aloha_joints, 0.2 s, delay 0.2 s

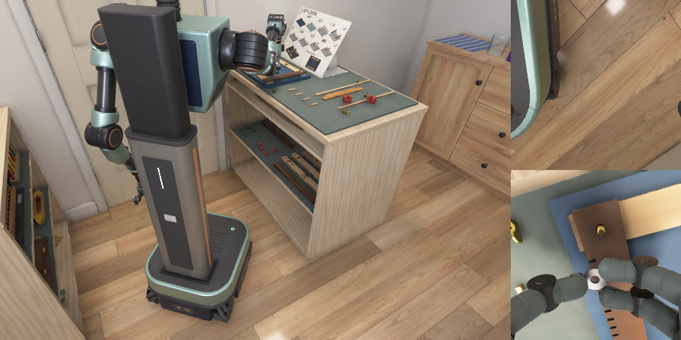R joints 60 -5 50 -3 -110 -28, 669 -190 875, 0 0 -100, 85 53 0, 7, tips 0 -14 130, 12 10 131, -12 10 131. L joints -32 4 66 0 -35 -89, 80 286 368, 0 6 -100, 3 100 6, 126, tips 0 75 145, 12 -74 147, -12 -74 147. Torso joints 618. Base. Camera -848 -499 1480, 75 20 -62, 26 -97 0
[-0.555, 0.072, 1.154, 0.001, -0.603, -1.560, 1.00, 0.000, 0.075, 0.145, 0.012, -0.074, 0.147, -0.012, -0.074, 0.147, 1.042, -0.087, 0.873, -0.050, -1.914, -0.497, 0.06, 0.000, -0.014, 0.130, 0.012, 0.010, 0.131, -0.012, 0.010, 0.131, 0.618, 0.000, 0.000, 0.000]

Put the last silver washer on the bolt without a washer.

[-0.555, 0.072, 1.153, 0.001, -0.603, -1.561, 1.00, 0.000, 0.075, 0.145, 0.012, -0.074, 0.147, -0.012, -0.074, 0.147, 1.031, -0.120, 0.853, -0.062, -1.886, -0.486, 0.00, 0.000, -0.010, 0.127, 0.012, 0.007, 0.129, -0.012, 0.007, 0.130, 0.618, 0.000, 0.000, 0.000]
